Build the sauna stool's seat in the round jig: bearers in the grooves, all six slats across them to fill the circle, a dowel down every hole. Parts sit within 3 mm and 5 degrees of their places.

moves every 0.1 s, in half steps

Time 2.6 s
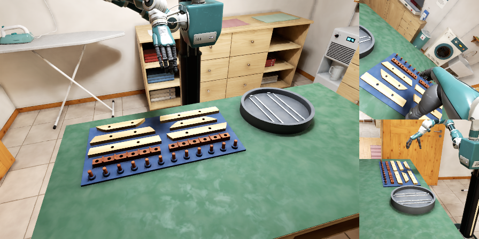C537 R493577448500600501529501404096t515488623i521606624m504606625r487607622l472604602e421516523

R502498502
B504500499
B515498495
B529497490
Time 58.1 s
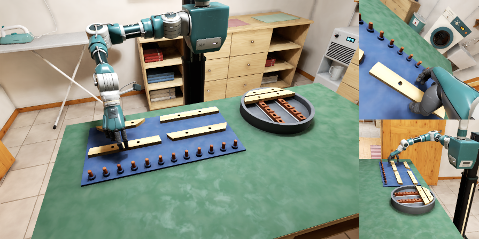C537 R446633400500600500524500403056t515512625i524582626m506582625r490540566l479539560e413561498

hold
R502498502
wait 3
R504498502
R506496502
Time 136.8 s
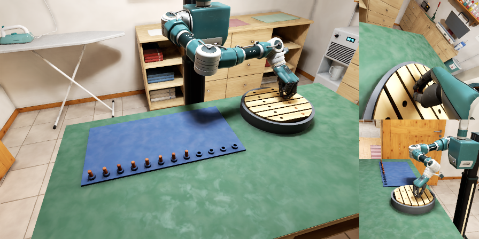C537 R621625460497600493564496423004t515536624i524554626m506557625r490541561l479540555e529575450

hold
hold
Rt500502500m500499500
R500502502t500499500i500499500m500499500
Ri500501500m500501500
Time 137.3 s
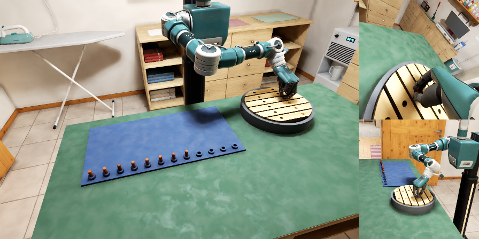C537 R621625460497600493564496423005t515536624i524554626m506558625r490541561l479540555e529575450

Rt500498500i500502500m500502500
R498500502t500497500i500503500m500503500
R498492502t500496500i500504500m500503500
R496470500t500489500i501513499m500508499r500500502l500500501
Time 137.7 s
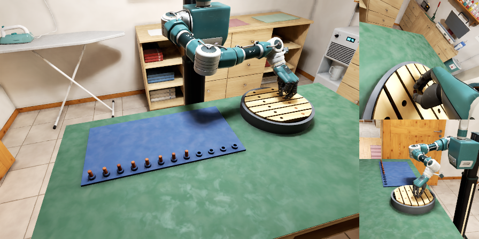C537 R621624460497600493564496423012t515533624i524558626m506561625r490541561l479540555e529575450

R488450493500502500500i500512500m500507500r500499503l500499502
R457454474500506500500t500494500l500499503
R425472454500510498500t500499500i499503500r500499503
R403488438502514498500i499500500e404494466
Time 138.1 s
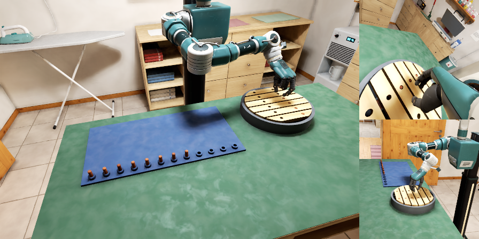C537 R614617455498600493561496421028t515525624i524568626m506567625r491540564l478539558e522572446

R399494436502514500500l501500501e401496472
R399498436502514500500r500500501e397496478
R401500438502514500500e393498484
R401500436502514500500l500500501e398498492
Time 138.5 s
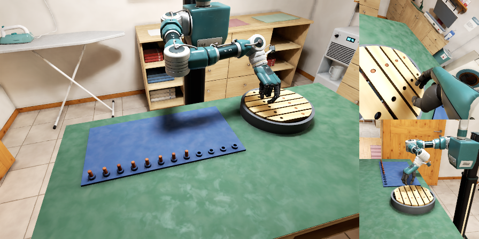C537 R591617440498600495552497414027t515526624i523568626m506567625r491540566l479539559e500571441

R403498436502512500500e396496498
R403500436502512500500e398498504
R401498436500514500500e399496510
R403500436500514500500e401498516
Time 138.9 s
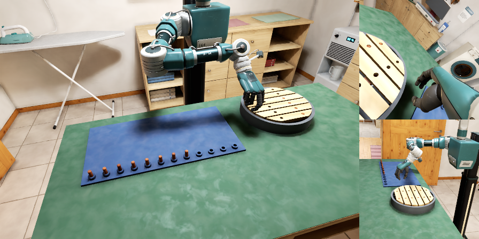C537 R570616426498600496543497410027t515526624i523568626m506567625r491540566l479539560e480570442

R403500436502514500500e407494521
R403500438502514500500e410494525
R401498436500514500500e414494529
R401498436500514500500e422494532
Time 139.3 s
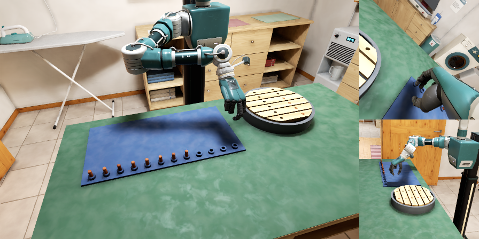C537 R553617415498600498536498407027t515526624i523568626m506567625r491540566l479539560e462569447

R403498436502514498500e426492534
R403498438502514498500
R401498436500514498500
R401500436500514500500
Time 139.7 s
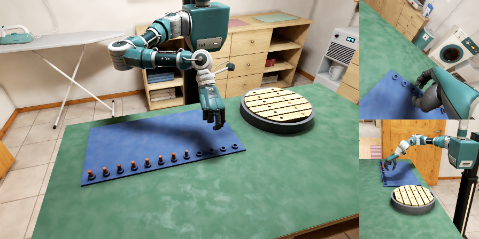C537 R530617400499600499525499403027t515526624i523568626m506567625r491540566l479539560e448568454

R403500436500512500500
R403500438500512500500
R407506441500512498500e466496526
R427528454500512498500e477500519
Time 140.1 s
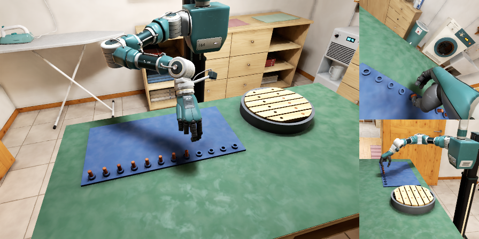C537 R511618387500600500517500401027t515526624i523568626m506567625r491540566l479539560e439568460

R450550467500508500500
R475560485
R490550495
R500530502
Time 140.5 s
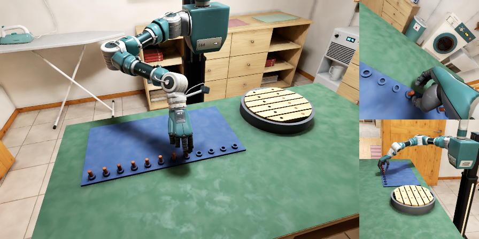C537 R506629384500600500515500401027t515526624i523568626m506567625r491540566l479539560e438570461

hold
hold
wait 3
R504498502
R504496502
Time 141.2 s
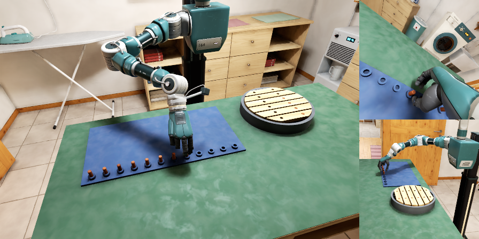C537 R506629384500600500515500401027t515526624i523568626m506567625r491540566l479539560e438571461

hold
hold
hold
R502508504502502500500t500504500i500494500m500495500
R504518504
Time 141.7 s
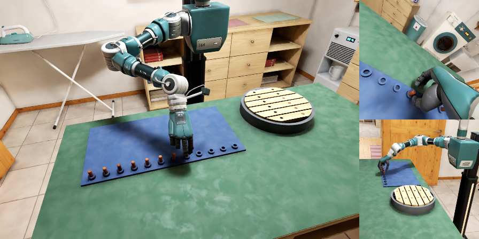C537 R506630384500600501514501401022t515528624i523565626m506565625r491540566l479539560e438571461

R504526504t500504500i500494500m500495500
R502524502t500504500i500494500m500495500
R500514502i500494500m500495500
Rt500503500i500494500m500495500
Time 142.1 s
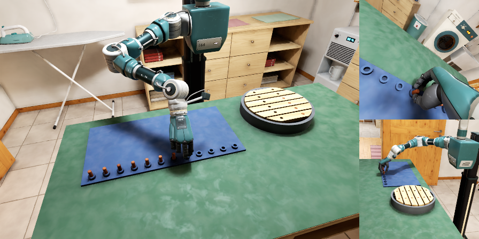C537 R506634384500600501514501401011t515532624i523558626m506559625r491540566l479539560e439573461

Rt500504500i500494499m500495500
Rt500504500i500494499m500495500
Rt500504500i500495500m500495500
Rt500502499i500499499m500499499
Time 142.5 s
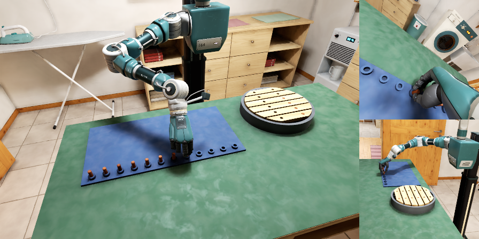C537 R506634384500600501514501401005t515534625i524553626m506555626r491540566l479539560e439573461

Rt500505499i499499499m500499499r499501498l500500498
R502486504t501505498
R504460504r500500497l500500497
R512430509500498500500m500498499r500500497
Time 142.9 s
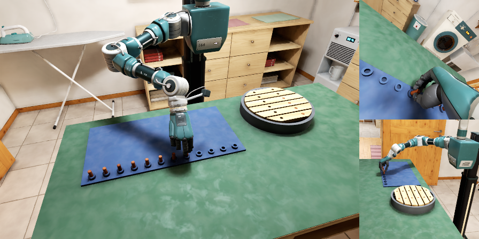C537 R506631384500600501514501401005t515535624i524554626m506555626r490540564l478539558e439572461

R525414519500496500500
R546422537500494500500t500503500r500501498l500501498e504472492
R569446554500490500500e513478487
R586472565500488502500
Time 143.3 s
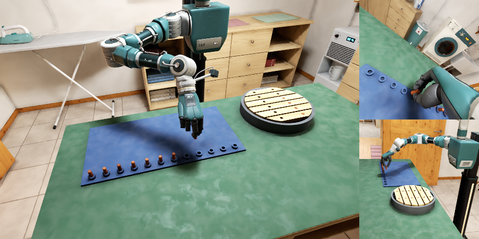C537 R517616392500600501519501402005t515534625i524554626m507555625r490541561l478540555e440567460

R594490572500486502500
R596496574500486500500
R596500576500486500500
R596500576500488500500e550504469
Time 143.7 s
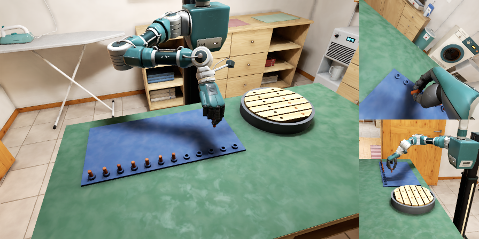C537 R533615404500600500527500404005t515534625i524554626m507555625r490541561l478540555e447568454

R598500576500486500500e556500467
R598498574500486500500
R596500574502486500500
R596500574502486500500
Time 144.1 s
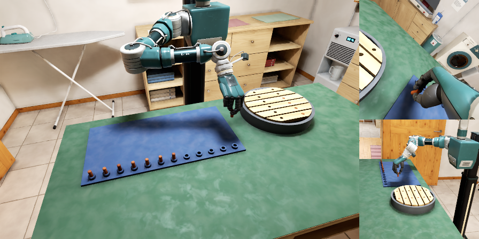C537 R553615419499600500536501407005t515534625i524554626m507555625r490541561l478540555e460569447

R596500574500486500500e580506473
R596500576500486500500e588500475
R596500576500488500500
R596498576500488500500
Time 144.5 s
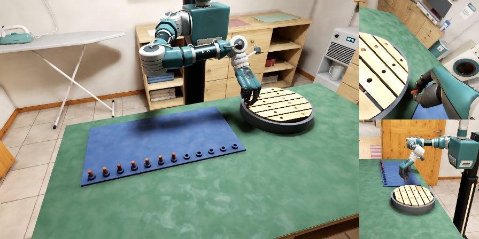C537 R574615436499600501545501411005t515534625i524554626m507555625r490541561l478540555e479570442

R596498574500486498500
R596500574500486498500
R596500574500486500500e606500504
R596500576500486500500e608496510
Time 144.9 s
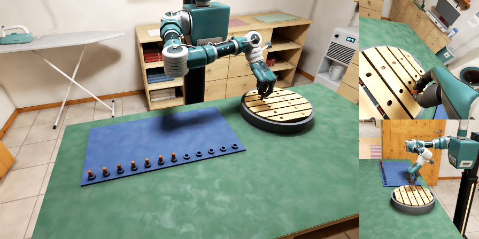C537 R594615450500600500554501416005t515534625i524554626m507555625r490541561l478540555e499571441

R596500576500486500500e603498516
R594500575500486500500e605502524
R596500574500488498500e602500530
R582504565498488498500
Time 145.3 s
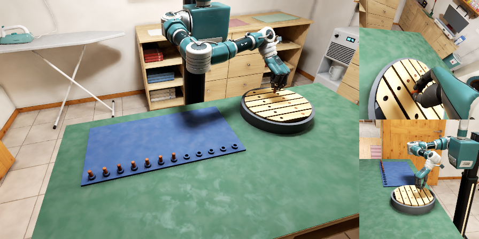C537 R613615465500600501561501421005t515534625i524554626m507555625r490541561l478540555e521571446

R559512547
R533514526500496500500
R511508511
R502502504500498498500
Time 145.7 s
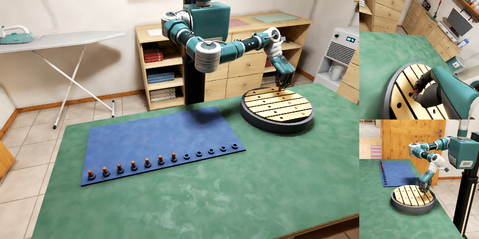C537 R619617469499600500563501423005t515534625i524554626m507555625r490541561l478540555e529572449

hold
hold
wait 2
R498500502
R496500502
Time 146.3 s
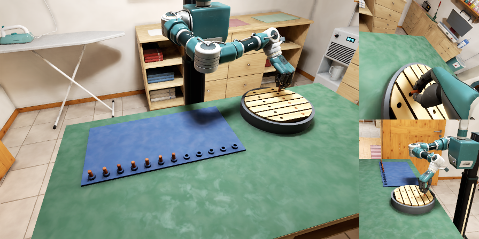C537 R619618469500600500564500423005t515534625i524554626m507555625r490541561l478540555e529572449

hold
hold
hold
R500504504
R500510504
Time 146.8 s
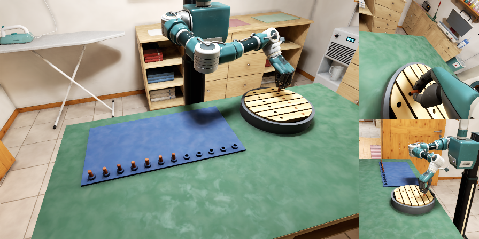C537 R619618469500600500564500423005t515534625i524554626m507555625r490541561l478540555e529572449

R498512504
R498512502t499504498
R500510502
R500512502500500502500
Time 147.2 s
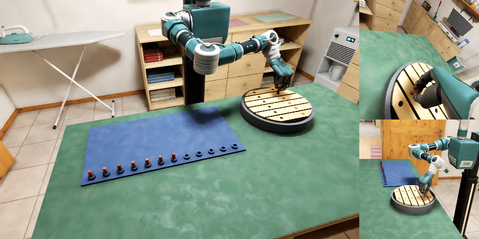C537 R618620470500600500564500423005t515535624i524554626m507555626r490541561l478540555e528574449

R502514502500500504500
R502516502500500508500
R504520502500500508500
R502520502500500506500
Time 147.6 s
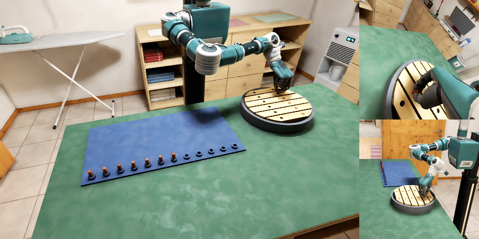C537 R619624470496600500564503423005t515535624i523554626m507555626r490541561l478540555e530575450

R500514502
R500506502
hold
hold
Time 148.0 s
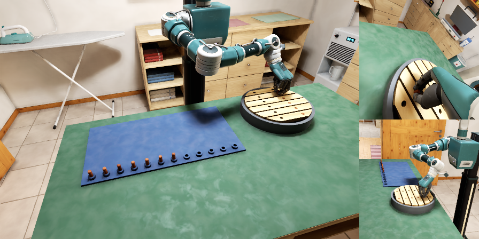C537 R619625470495600500564503423005t514535624i523554625m507555626r490541561l478540555e531575451

Rt500502500i500499500m500499500
R500504502t501500500i500501500m500499500
Rt500499500m500501500
R498502502t500499500i500503500m500502500
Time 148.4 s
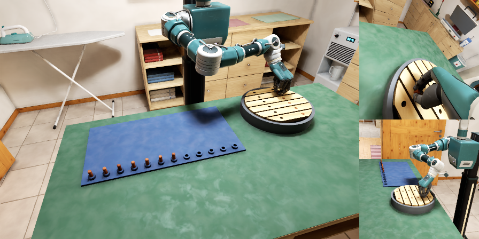C537 R619625470495600500564503423006t515533624i523554625m507555626r490541561l478540555e531575451

R498500502t500498500m500503500
R498492502t500497500i500504501m500504500
R496470498t500492500i501514500m500511500r500500502l500500502
R486448493500502500500i500514500r500499503l501499503e489472489
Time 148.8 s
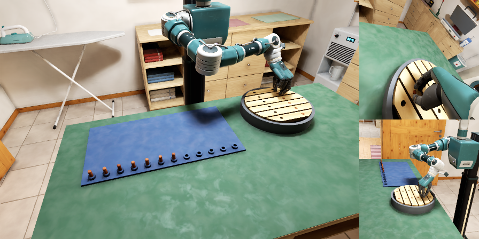C537 R619625470495600500564503423012t514531624i523557626m507559626r490541561l478540555e530575450

R458452472500506500500t501496500i500509500r500499504e457472476
R425470450500512500500r500500502l501499502e424484466
R404488432500514498500r500500502l500500502e402496464
R400496430500514498500e396498470
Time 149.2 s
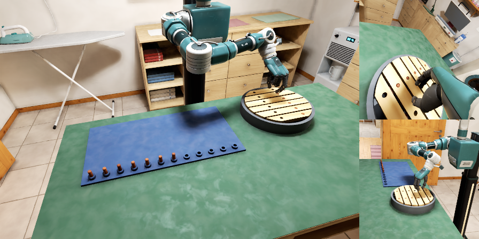C537 R609617463495600501559503420028t515525624i524568626m507568626r490540564l479539558e518571445

R402500430500512500500e391498476
R404500432500512500500r500500501e391500484
R404498432500514500500e388498490
R402498432500514500500e388496498
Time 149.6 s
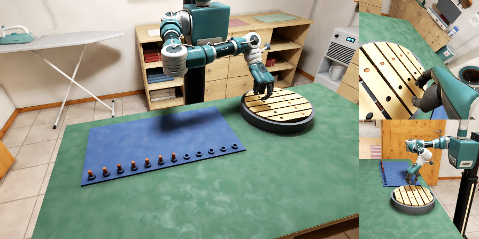C537 R589617448497600501552503415028t515525624i523568626m507568626r490540566l479539560e495570441

R402498432498514500500e393498506
R404500432498514500500e393496512
R404502432500514500500e397496518
R404500432500514500500e396496524
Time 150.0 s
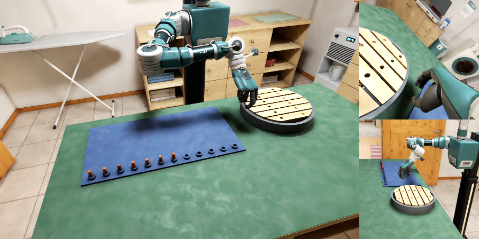C537 R568617434497600501543502410028t515525624i523568626m507568626r490540566l479539560e474570443

R404498432500514500500e404494529
R404498432498514500500e410494533
R404498432498514500500e414496537
R404498432498514500500e420496539
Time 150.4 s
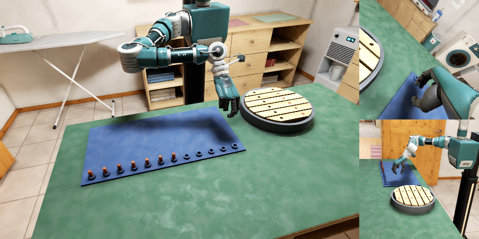C537 R546616418498600501533501406028t515525624i523568626m507568626r490540566l479539560e455569450

R404500432500514500500e432492538
R404500432500512498500e436494540
R404498432500512498500e440492541
R402498432498514500500e452494535
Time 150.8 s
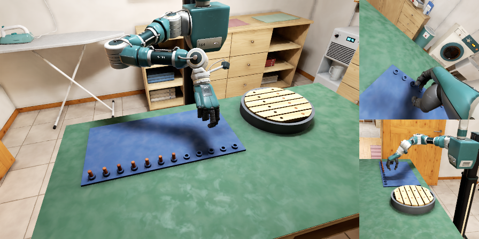C537 R529617405499600501526501403028t515525624i523568626m507568626r490540566l479539560e442567457

R404498432498514500500e460496532
R404500432498514500500e466496528
R404500432498514500500
R407506437498514500500
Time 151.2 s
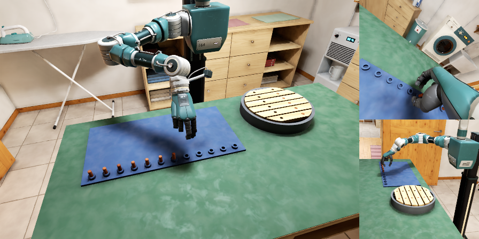C537 R506617390499600501515501401028t515525624i523568626m507568626r490540566l479539560e435566463

R425526448498510498500
R446550463498508500500
R473560482
R492552496
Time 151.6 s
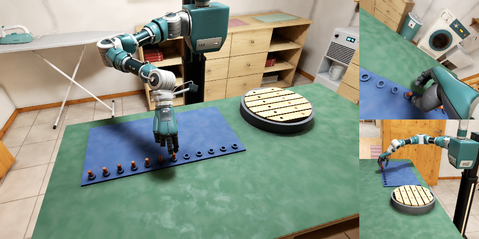C537 R494624381500600500510500400028t515525624i523568626m507568626r490540566l479539560e434569465

R502530502
R502510502
hold
hold
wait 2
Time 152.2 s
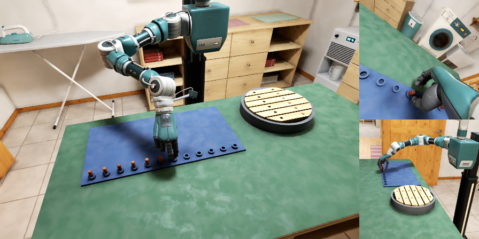C537 R494629381500600500510500400028t515525624i523568626m507568626r490540566l479539560e434570465

R504496504
hold
R504496502
hold
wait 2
